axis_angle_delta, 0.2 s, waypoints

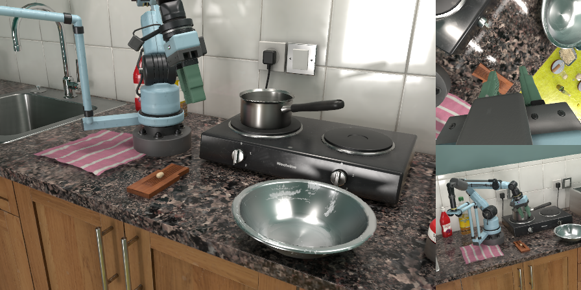R 238 18 194, 28 16 -95, 96 -2 28, 38. Camera 1002 -226 393, -87 34 -36, 36 93 0

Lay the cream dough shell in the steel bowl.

position: -0.5 -1.6 -1.7; rotation: 0.42 0.06 -0.90 9.4
